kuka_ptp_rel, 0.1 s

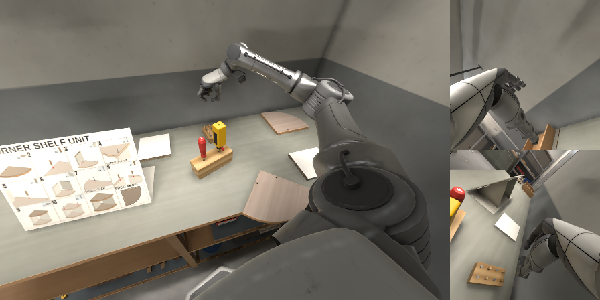R joints 57 67 -37 90 102 -64 -43, 724 -341 237, 24 4 -97, 36 92 13, 8, tips 17 33 122, 18 68 124, 7 47 80, -11 43 71. L joints 41 42 16 123 15 -86 9, 643 496 471, 69 33 -65, -68 -2 -73, 104, tips 9 10 133, 25 -112 135, 7 -113 135, -11 -113 131. Torso joints 712. Base. Head -33 45. Camera 124 -44 592, 59 -38 -71, -54 -84 0

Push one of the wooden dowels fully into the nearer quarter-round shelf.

R: PTP_REL {A1 0.98, A2 -1.62, A3 -1.25, A4 -2.56, A5 -0.41, A6 -1.27, A7 2.24}
